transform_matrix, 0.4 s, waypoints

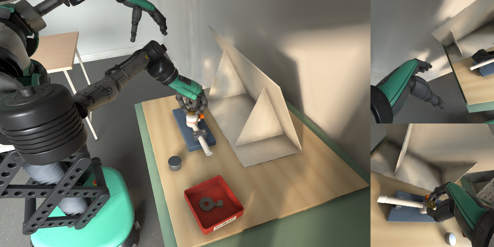R 519 -295 93, 0 -1 -100, 87 -50 0, 17, tips 15 33 123, 24 64 124, 7 67 125, -10 43 55, -22 42 51. L 496 -41 261, 0 0 -100, -100 0 0, 96, tips 15 12 123, 21 -106 124, 4 -106 125, -13 -107 122, -28 -104 102. Camera 268 -786 533, 31 67 -67, 89 -46 -5
right matrix: 0.498 0.867 -0.004 0.519 0.867 -0.498 -0.009 -0.295 -0.010 0.001 -1.000 0.093; gripper: 0.017; thumb: 0.015 0.033 0.123; index: 0.024 0.064 0.124; middle: 0.007 0.067 0.125; ring: -0.010 0.043 0.055; little: -0.022 0.042 0.051
left matrix: 0.001 -1.000 -0.001 0.496 -1.000 -0.001 0.001 -0.041 -0.001 0.001 -1.000 0.261; gripper: 0.096; thumb: 0.015 0.012 0.123; index: 0.021 -0.106 0.124; middle: 0.004 -0.106 0.125; ring: -0.013 -0.107 0.122; little: -0.028 -0.104 0.102

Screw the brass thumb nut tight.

right matrix: 0.872 0.490 -0.012 0.520 0.489 -0.872 -0.011 -0.294 -0.016 0.003 -1.000 0.093; gripper: 0.003; thumb: 0.017 0.048 0.118; index: 0.022 0.056 0.122; middle: 0.006 0.053 0.120; ring: -0.010 0.044 0.055; little: -0.021 0.041 0.052
left matrix: 0.001 -1.000 -0.001 0.495 -1.000 -0.001 0.001 -0.041 -0.001 0.001 -1.000 0.261
